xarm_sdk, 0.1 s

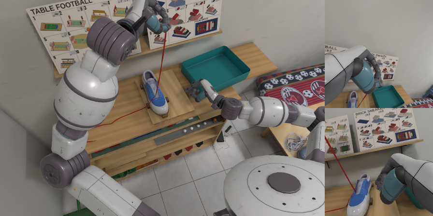R 749 -103 959, 52 63 -58, 85 -33 41, 0, tips 29 54 100, 26 59 153, 9 55 93. L 707 46 1441, 14 -82 -56, -97 0 -23, 0, tips 25 -50 133, 29 -65 135, 8 -56 79. Base. Camera 176 271 1826, 51 -20 -84, -37 -93 0
right.set_servo_cartesian([748.9, -102.7, 959.3, 144.8, -45.1, 95.2])
right.set_gripper_position(0)
right.move_thumb(29.1, 54.0, 100.0)
right.move_index(26.3, 59.3, 153.5)
right.move_middle(8.9, 54.7, 92.7)
left.set_servo_cartesian([706.8, 46.3, 1441.1, -157.5, -52.6, -107.9])
left.set_gripper_position(0)
left.move_thumb(25.0, -49.8, 133.3)
left.move_index(28.8, -65.1, 135.3)
left.move_middle(8.5, -55.6, 78.7)
base.move(0.0, 0.0, 0.0)

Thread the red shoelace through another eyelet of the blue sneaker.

right.move_thumb(28.9, 54.9, 99.6)
right.move_index(26.2, 60.0, 153.3)
right.move_middle(8.9, 54.7, 92.6)
left.set_servo_cartesian([724.9, 85.5, 1433.5, -160.7, -53.1, -105.1])
left.move_thumb(25.6, -58.7, 128.2)
left.move_index(29.1, -57.6, 131.1)
left.move_middle(8.5, -56.0, 78.2)
base.move(-0.1, 0.0, 0.0)
